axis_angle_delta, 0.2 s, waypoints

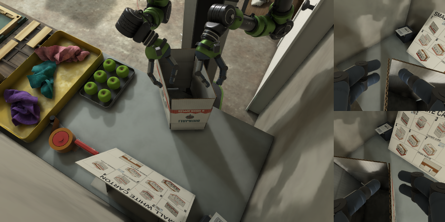R 439 -83 340, 63 40 -67, 51 -86 -3, 28, tips 0 -23 145, 12 22 147, -12 22 147. L 398 87 341, 71 39 -58, 48 -88 0, 28, tips 0 23 145, 12 -22 147, -12 -22 147. Base. Camera 890 47 1062, -42 -12 -90, -26 97 -1

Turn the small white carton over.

right position: 0.0 -0.1 0.0; gripper: 2.8; thumb: 0.0 0.0 0.0; index: 0.0 0.0 0.0; middle: 0.0 0.0 0.0
left position: 0.0 -0.1 -0.2; rotation: -0.38 0.90 0.21 0.4; thumb: 0.0 0.0 0.0; index: 0.0 0.0 0.0; middle: 0.0 0.0 0.0
base: 0.0 0.0 0.0
